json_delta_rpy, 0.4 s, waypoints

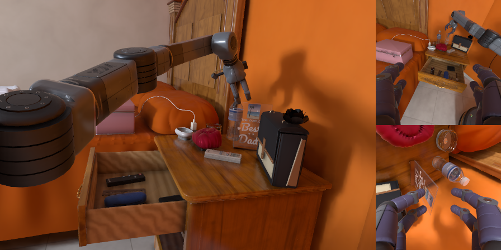R 646 -932 428, 33 -58 -74, 84 -19 52, 57, tips 22 -38 176, 22 38 176, -22 38 176, -22 -38 176. L 648 6 502, 11 -92 -38, -98 -16 12, 151, tips 22 88 176, 22 -88 176, -22 -88 176, -22 88 176. Camera -315 -319 552, 90 -35 -25, -34 -94 7

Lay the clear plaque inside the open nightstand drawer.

{"right": {"position": {"x": 2.0, "y": -5.0, "z": -7.3}, "rotation": {"roll": -0.8, "pitch": 0.6, "yaw": 0.0}, "grip": 0.31, "thumb": {"thumb_x": 0.0, "thumb_y": 5.0, "thumb_z": 0.0}, "index": {"index_x": 0.0, "index_y": -5.0, "index_z": 0.0}, "middle": {"middle_x": 0.0, "middle_y": -5.0, "middle_z": 0.0}, "ring": {"ring_x": 0.0, "ring_y": 5.0, "ring_z": 0.0}}, "left": {"position": {"x": -0.3, "y": 0.1, "z": 0.2}}}
